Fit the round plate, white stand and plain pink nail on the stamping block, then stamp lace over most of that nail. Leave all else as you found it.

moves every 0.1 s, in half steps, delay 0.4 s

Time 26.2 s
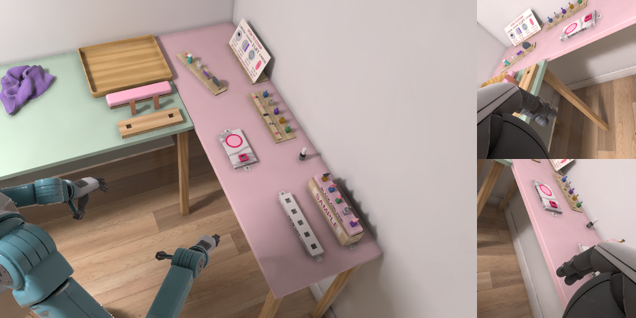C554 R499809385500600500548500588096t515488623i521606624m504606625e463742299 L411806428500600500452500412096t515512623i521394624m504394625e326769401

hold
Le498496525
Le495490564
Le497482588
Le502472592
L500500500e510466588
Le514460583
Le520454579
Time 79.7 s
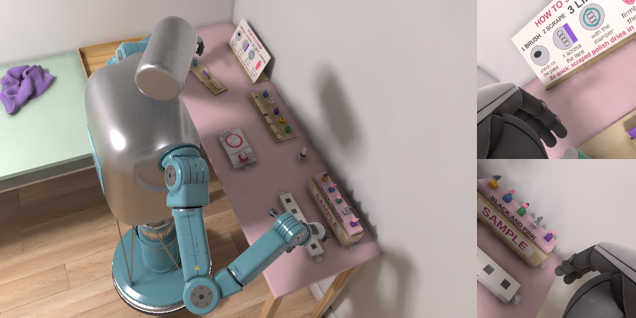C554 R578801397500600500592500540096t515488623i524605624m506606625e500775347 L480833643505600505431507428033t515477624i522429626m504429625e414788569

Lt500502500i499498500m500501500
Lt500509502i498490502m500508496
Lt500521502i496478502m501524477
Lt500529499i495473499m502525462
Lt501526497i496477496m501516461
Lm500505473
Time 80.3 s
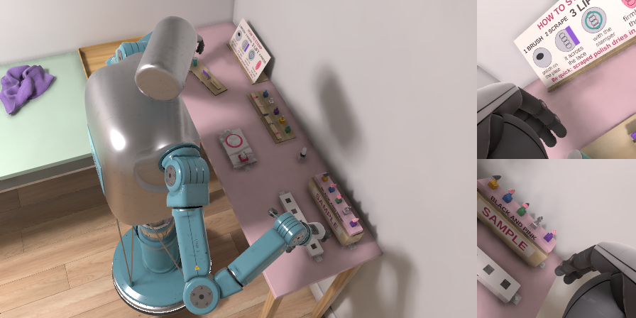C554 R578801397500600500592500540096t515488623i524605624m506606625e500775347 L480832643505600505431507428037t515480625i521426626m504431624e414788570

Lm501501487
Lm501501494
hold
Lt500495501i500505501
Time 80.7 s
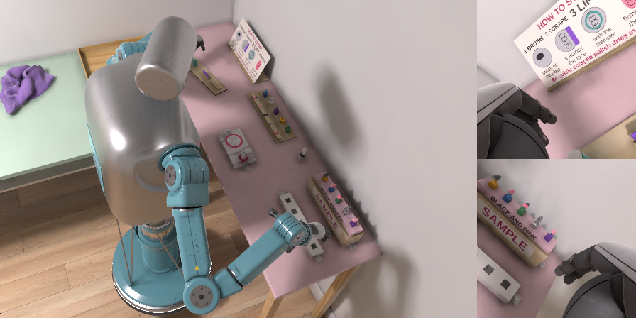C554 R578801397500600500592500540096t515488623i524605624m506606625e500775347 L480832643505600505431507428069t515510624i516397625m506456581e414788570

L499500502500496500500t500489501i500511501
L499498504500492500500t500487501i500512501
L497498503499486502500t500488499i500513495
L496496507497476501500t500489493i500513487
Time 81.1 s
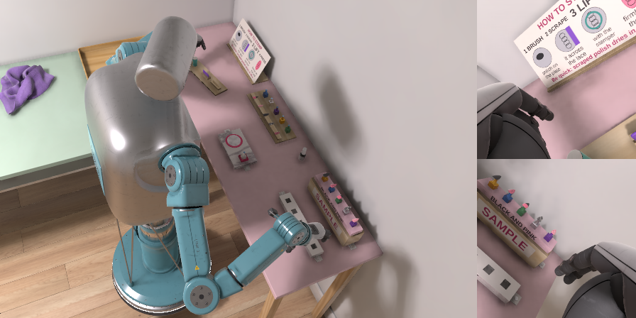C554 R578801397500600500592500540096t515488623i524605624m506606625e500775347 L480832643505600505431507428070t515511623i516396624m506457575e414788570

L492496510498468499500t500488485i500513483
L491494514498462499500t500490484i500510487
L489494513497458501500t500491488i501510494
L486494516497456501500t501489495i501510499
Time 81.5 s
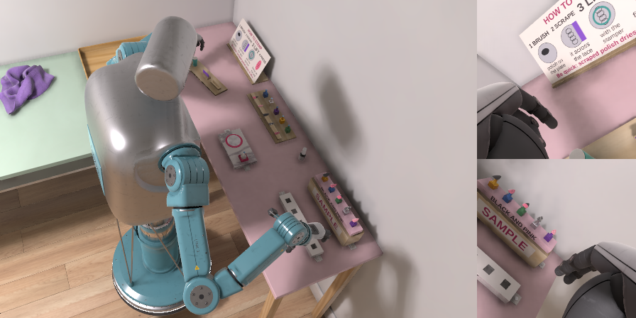C554 R578801397500600500592500540096t515488623i524605624m506606625e500775347 L479831644504600504440506420044t516495623i516415620m507457575e416789569

L485494518497452501500t501490498i501505500
L485494520499450502500t501490499i500505500
L485496520499450502500t500502499i500501499m500500499
L484498522498448499500t500502500i501503499m500500498
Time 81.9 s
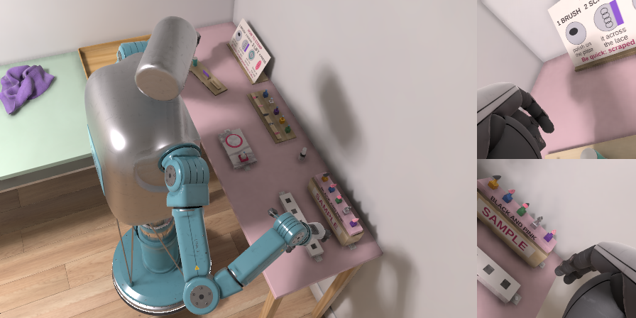C554 R578801397500600500592500540096t515488623i524605624m506606625e500775347 L477830647503600504466504406024t516481607i517429608m507457575e421792568

L484500522498448499500i500502500m499500500
L485504520497450501500t500497500
L485508520497454501500t501496500m500500501
L485510520497456501500t501495500
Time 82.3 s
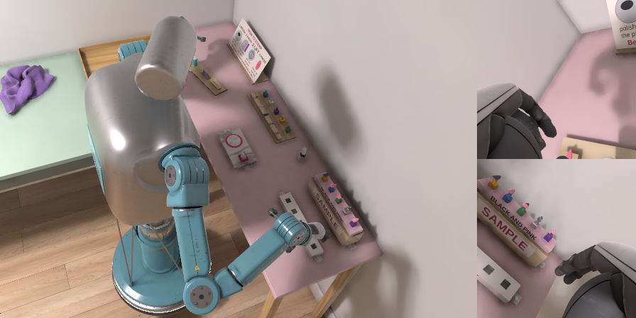C554 R578801397500600500592500540096t515488623i524605624m506606625e500775347 L473829652501600503504503400017t517477606i517433607m507457574e430794569

L485514518497458501500t500499499i500503499m500500499
L488520515499464502500t500499500i500501500m500499500
L489524513499470502500i500501500
L490528511500476500500t500496499i500504499m500500498
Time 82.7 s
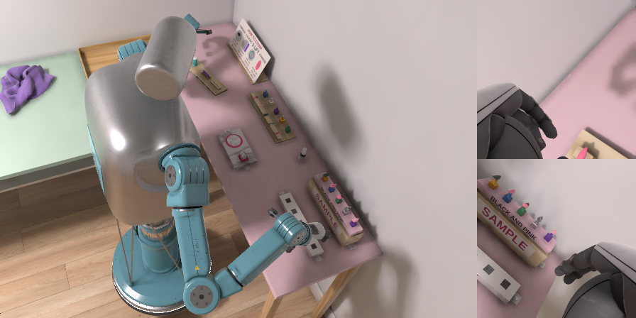C554 R578801397500600500592500540096t515488623i524605624m506606625e500775347 L470831656501600501539501408013t517473606i517434608m506457574e440792572

L493532508500484500500t500499500i500499500m500500501
L496532505m500500501
L499524504500498500500
L499512502
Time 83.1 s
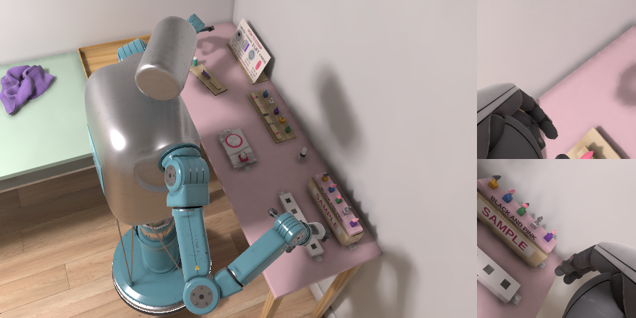C554 R578801397500600500592500540096t515488623i524605624m506606625e500775347 L468836659500600500560500420011t517472606i518436607m506456573e447789575

L500504500
hold
hold
hold
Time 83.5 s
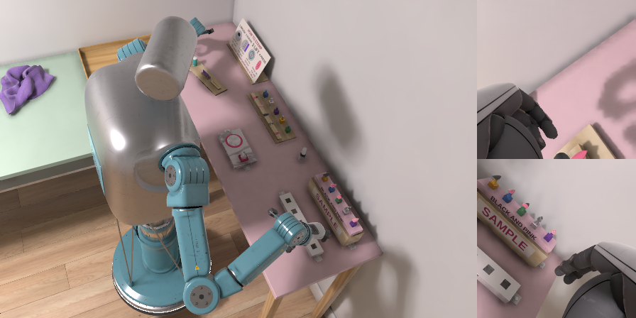C554 R578801397500600500592500540096t515488623i524605624m506606625e500775347 L467841660500600500562500422011t517471606i518434607m506456574e449788575

L502506501
L502514501
L502522501
L502524501
L502522501
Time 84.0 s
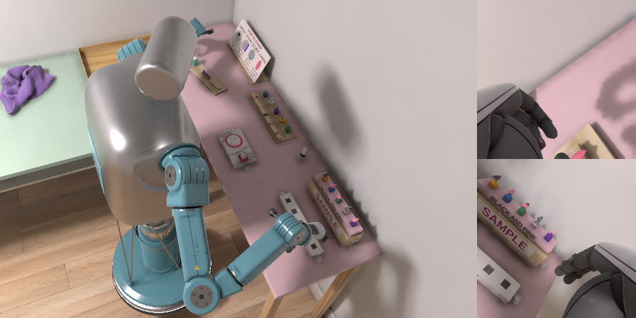C554 R578801397500600500592500540096t515488623i524605624m506606625e500775347 L467842660500600500562500422011t517471606i518434607m506456574e449788575

L502518501
L502514501
L500512500
L500508500
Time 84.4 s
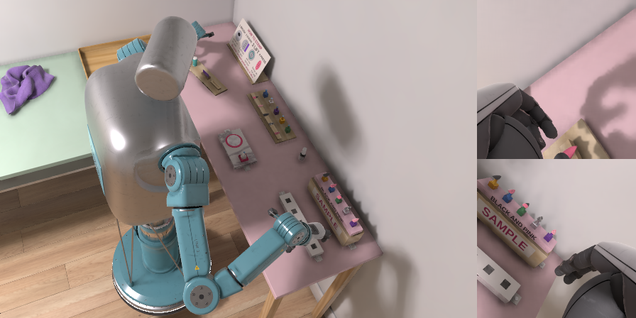C554 R578801397500600500592500540096t515488623i524605624m506606625e500775347 L467846660500600500562500422011t517471606i518434607m506456574e450787576

L500506500
hold
hold
Lt501499501i500502500
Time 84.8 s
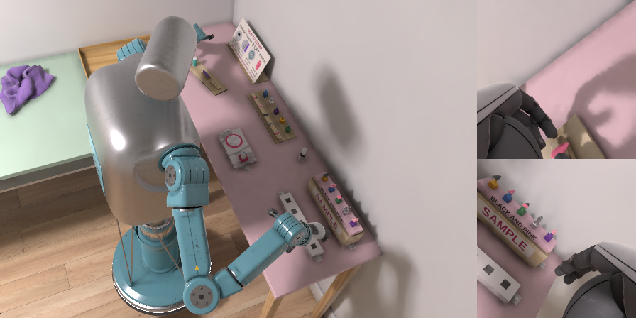C554 R578801397500600500592500540096t515488623i524605624m506606625e500775347 L468849660500600500562500422011t517471606i518434607m506456574e451787576

Lt501496501i501505500
hold
L498506499i499500500
Li499499500
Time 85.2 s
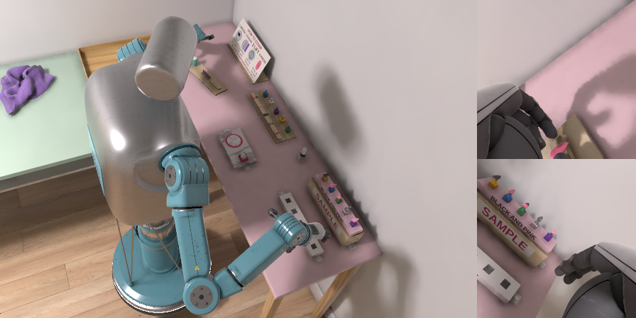C554 R578801397500600500592500540096t515488623i524605624m506606625e500775347 L468849660500600500562500422011t517471606i518434607m506456574e451786576

Lt500498501
hold
Lt500498501
Lt500497500
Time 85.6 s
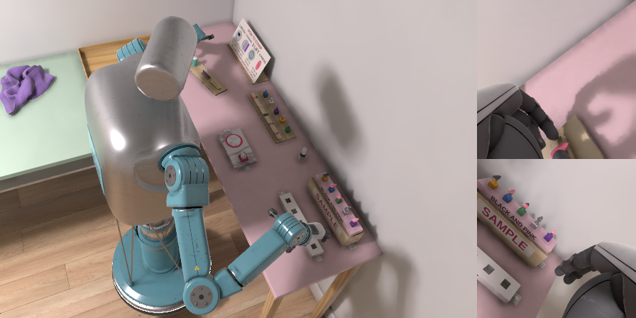C554 R578801397500600500592500540096t515488623i524605624m506606625e500775347 L468849660500600500562500422007t517468606i518436608m506456574e451786576

hold
hold
hold
hold
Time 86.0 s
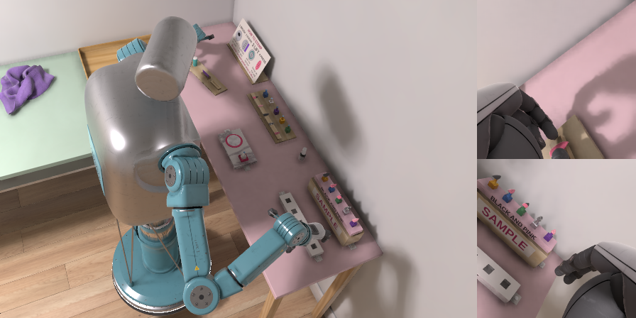C554 R578801397500600500592500540096t515488623i524605624m506606625e500775347 L468849660500600500562500422005t517465606i517436608m506456574e451786576

Lt500502501i500501500
Lt500502500i500503499m500500499
Lt501500499i501504498m500500497
hold
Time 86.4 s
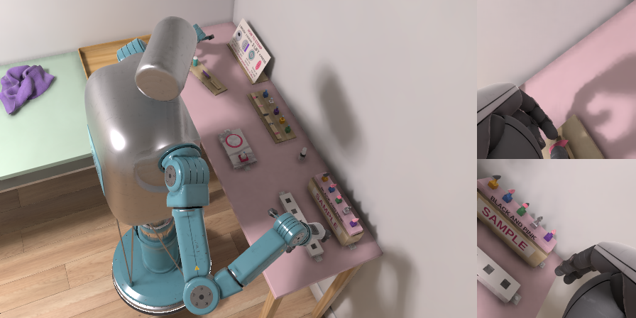C554 R578801397500600500592500540096t515488623i524605624m506606625e500775347 L468849660500600500562500422003t517464605i517436608m506456574e451786576

Lt500499500m500500497
Li500503499m500500497
Lm500500497
Lm500500497
hold
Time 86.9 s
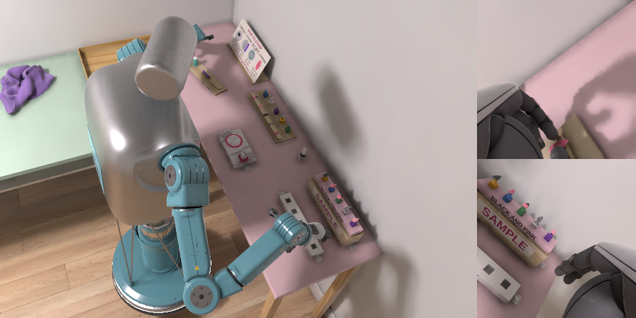C554 R578801397500600500592500540096t515488623i524605624m506606625e500775347 L467849660500600500562500422003t518464604i518437607m506456572e451786576

Lm500500497
hold
L497504501
L496504505
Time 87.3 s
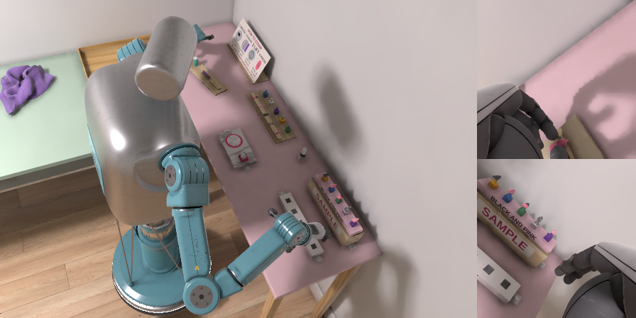C554 R578801397500600500592500540096t515488623i524605624m506606625e500775347 L467849661500600500562500422002t518464604i518437607m506456568e451786576

Li500503499m500499499
hold
L497502501t500499501
hold
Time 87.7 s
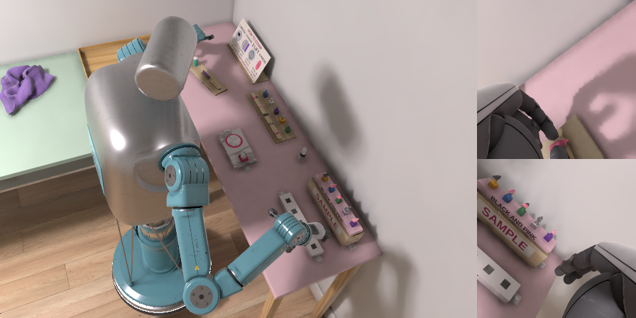C554 R578801397500600500592500540096t515488623i524605624m506606625e500775347 L467849661500600500562500422002t518464604i518438607m506456566e452786576

Li500502500
Lt500499500
hold
L497504501t500498500i500502499
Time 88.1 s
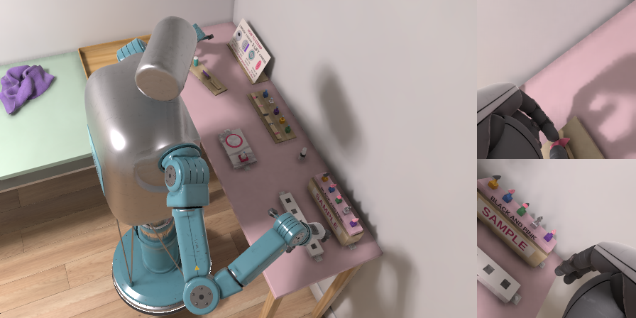C554 R578801397500600500592500540096t515488623i524605624m506606625e500775347 L467849661500600500562500422001t518464604i518440607m506455565e452786577

L497504503
L497504503
hold
hold
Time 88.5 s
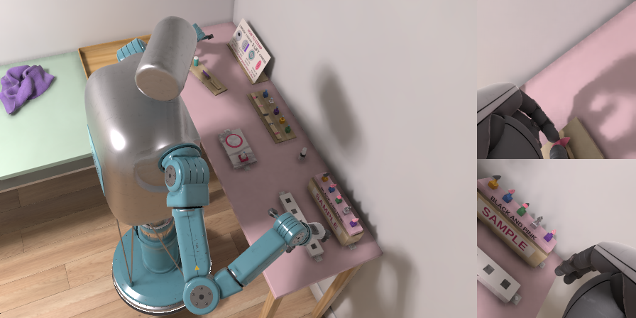C554 R578801397500600500592500540096t515488623i524605624m506606625e500775347 L467849661500600500562500422000t518463604i518441607m506455565e452786577

hold
L498498499
L498494499
L500488500
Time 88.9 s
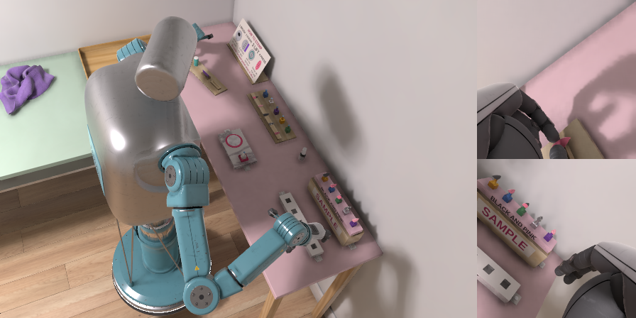C554 R578801397500600500592500540096t515488623i524605624m506606625e500775347 L467849662500600500562500422000t517463605i518441607m506455565e452785577

L500482500
L500478500
L500480500
L500488500
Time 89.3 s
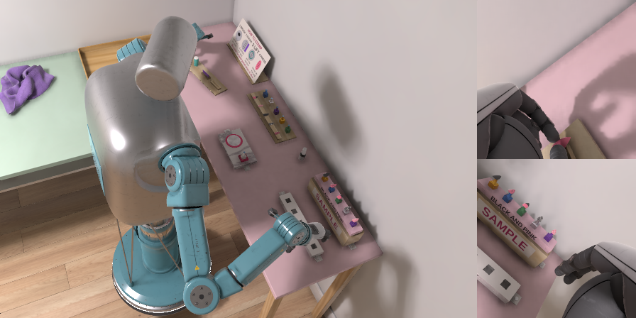C554 R578801397500600500592500540096t515488623i524605624m506606625e500775347 L466848662500600500562500422000t517462605i518441607m506455565e451786577

hold
hold
L506488489500506500500
L513476473500514500500
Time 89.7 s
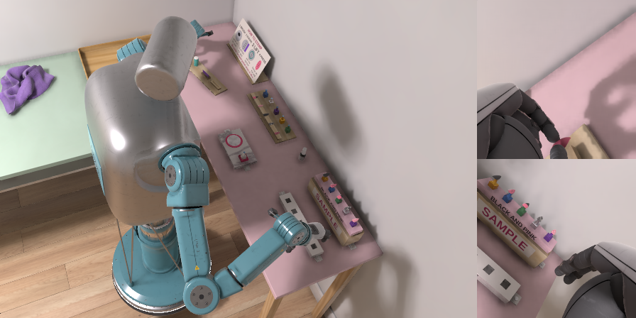C554 R578801397500600500592500540096t515488623i524605624m506606625e500775347 L466844662500600500562500422000t517462605i518441607m506455565e450786576

L525466445500526500500
L536460419500534500500
L545464399500538500500e445546443
L551468388498540499500
